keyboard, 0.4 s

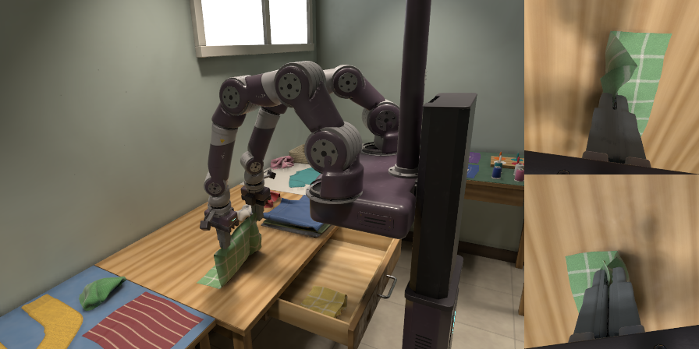R -51 548 1150, 3 98 22, 84 10 -53, 6. L -156 554 978, 0 99 16, -83 -10 55, 2. Base. Camera 1485, -2 32 95, 100 7 0

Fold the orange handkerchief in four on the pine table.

R> a21 r17 w8 i9 e1 l2 x5 L> a21 r15 w6 i7 e1 x2
